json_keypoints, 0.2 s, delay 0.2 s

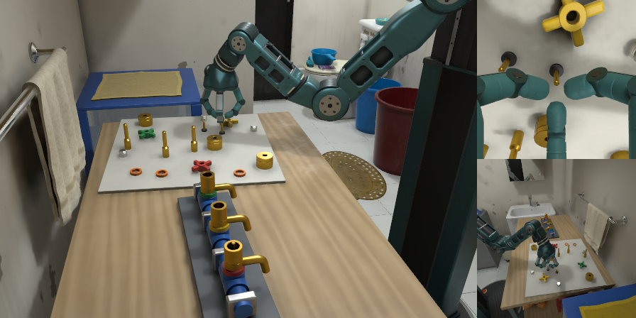R 419 -368 50, 0 0 -100, -42 91 0, 17, tips 0 -16 136, 15 8 136, -15 9 136. Base. Camera 968 602 504, -47 -75 -46, -85 53 0
{"arm": {"points": [419.6, -367.9, 169.5, 426.9, -384.5, 49.5, 411.6, -351.0, 49.5], "thumb": [0.0, -16.3, 135.9], "index": [14.5, 8.4, 136.1], "middle": [-14.8, 8.6, 136.1]}, "base": [0.0, 0.0, 0.000]}

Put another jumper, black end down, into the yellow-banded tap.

{"arm": {"points": [420.1, -367.4, 148.0, 424.7, -378.0, 28.0, 415.0, -356.9, 28.1], "thumb": [0.0, -8.7, 135.9], "index": [8.0, 4.9, 136.3], "middle": [-8.3, 5.1, 136.2]}, "base": [-0.2, 0.0, 0.000]}
